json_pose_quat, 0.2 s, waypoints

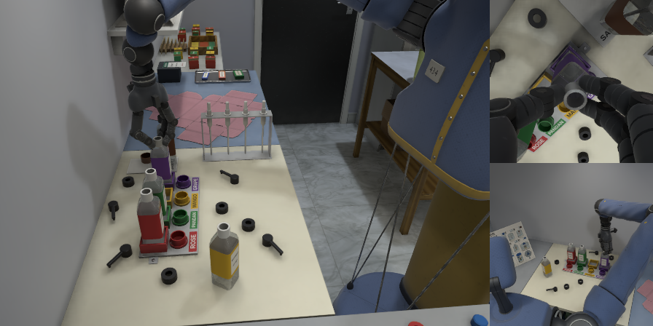R 847 -278 173, -5 -1 -100, -87 -48 5, 13, tips 0 -18 175, 15 18 176, -15 19 177. Base. Camera 848 684 710, -22 -80 -55, -96 26 0
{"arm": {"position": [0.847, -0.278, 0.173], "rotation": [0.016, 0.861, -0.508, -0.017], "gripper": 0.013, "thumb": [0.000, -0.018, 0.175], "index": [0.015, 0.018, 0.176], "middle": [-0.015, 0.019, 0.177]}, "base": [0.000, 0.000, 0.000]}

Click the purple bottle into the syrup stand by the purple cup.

{"arm": {"position": [0.846, -0.279, 0.159], "rotation": [0.016, 0.861, -0.508, -0.020], "gripper": 0.001, "thumb": [0.000, 0.008, 0.162], "index": [0.015, -0.004, 0.168], "middle": [-0.015, -0.003, 0.168]}}
